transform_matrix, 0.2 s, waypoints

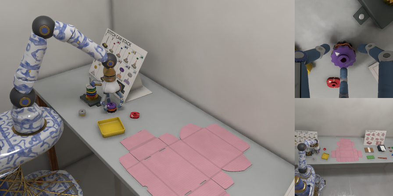R 445 -129 814, -1 0 -100, 96 27 -1, 65, tips 0 -41 146, 35 20 147, -35 20 146. Base. Camera -244 -1294 1719, 52 66 -54, 79 -61 2
matrix: -0.269 0.963 -0.005 0.445 0.963 0.269 -0.003 -0.129 -0.002 -0.006 -1.000 0.814; gripper: 0.065; thumb: 0.000 -0.041 0.146; index: 0.035 0.020 0.147; middle: -0.035 0.020 0.146
base: 0.000 0.000 0.000

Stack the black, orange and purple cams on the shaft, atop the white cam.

matrix: -0.268 0.963 -0.002 0.445 0.963 0.268 -0.004 -0.129 -0.003 -0.003 -1.000 0.796; index: 0.034 0.021 0.146; middle: -0.034 0.020 0.147
